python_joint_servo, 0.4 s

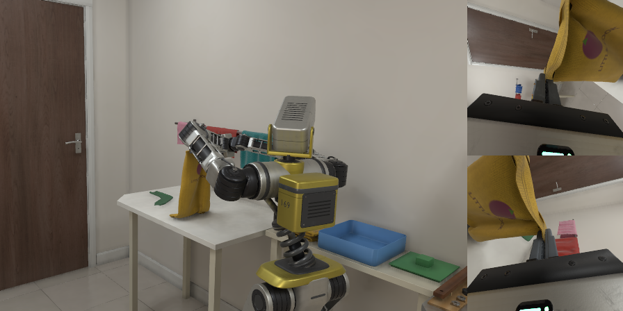R joints 92 22 -82 72 32 -43 -31, 726 -62 356, 94 23 -25, 25 6 97, 4. L joints 117 5 -122 72 45 -65 11, 696 64 356, 94 23 -25, -25 -6 -97, 3. Torso joints 397. Base. Camera -1075 869 649, 85 -50 -16, -50 -87 4
right.servo_j([1.611, 0.386, -1.435, 1.261, 0.558, -0.753, -0.533])
right.gripper.move(0.004)
left.servo_j([2.039, 0.093, -2.122, 1.252, 0.782, -1.130, 0.187])
left.gripper.move(0.003)
torso.move(0.397)
base.move(0.000, 0.000, 0.000)

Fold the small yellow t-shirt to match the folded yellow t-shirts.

right.servo_j([1.556, 0.515, -1.441, 1.524, 0.529, -0.880, -0.460])
right.gripper.move(0.001)
left.servo_j([2.046, 0.115, -2.118, 1.458, 0.793, -1.253, 0.300])
left.gripper.move(0.000)
